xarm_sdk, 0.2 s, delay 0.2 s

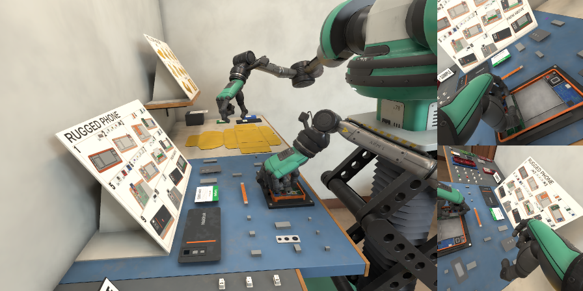R 407 -201 169, -11 11 -99, 74 67 0, 36, tips 15 12 112, 15 82 113, 7 44 74, -10 40 66, -22 39 59. L 318 12 19, 0 -15 -99, -100 0 0, 14, tips 18 -26 107, 17 -66 108, 6 -44 66, -10 -41 60, -21 -40 54. Base. Camera 450 574 349, 3 -95 -32, -100 0 -8
right.set_servo_cartesian([406.5, -201.2, 169.3, -179.8, -8.8, 132.2])
right.set_gripper_position(316)
right.move_thumb(15.1, 12.1, 111.7)
right.move_index(14.8, 81.9, 112.7)
right.move_middle(6.5, 43.7, 73.9)
right.move_ring(-10.2, 39.7, 65.6)
right.move_little(-21.6, 38.9, 59.3)
left.set_servo_cartesian([317.9, 11.7, 18.6, 179.9, -8.8, -90.2])
left.set_gripper_position(128)
left.move_thumb(17.5, -25.8, 106.9)
left.move_index(17.2, -66.3, 108.3)
left.move_middle(6.0, -44.4, 66.4)
left.move_ring(-9.7, -41.0, 59.7)
left.move_little(-21.3, -40.2, 53.9)
base.move(0.0, 0.0, 0.0)

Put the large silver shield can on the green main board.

right.set_servo_cartesian([406.7, -201.3, 169.2, -179.8, -8.8, 132.2])
right.set_gripper_position(317)
right.move_thumb(15.0, 12.7, 111.5)
right.move_middle(6.5, 43.7, 74.0)
right.move_ring(-10.2, 39.8, 65.4)
right.move_little(-21.4, 38.9, 59.3)
left.set_servo_cartesian([317.4, 11.9, 18.4, 179.8, -8.8, -90.2])
left.set_gripper_position(107)
left.move_thumb(16.5, -26.9, 106.9)
left.move_index(17.2, -65.3, 108.3)
left.move_middle(6.0, -44.4, 66.3)
left.move_ring(-9.9, -41.2, 59.6)
left.move_little(-20.9, -40.2, 53.8)
base.move(0.2, 0.2, 0.0)
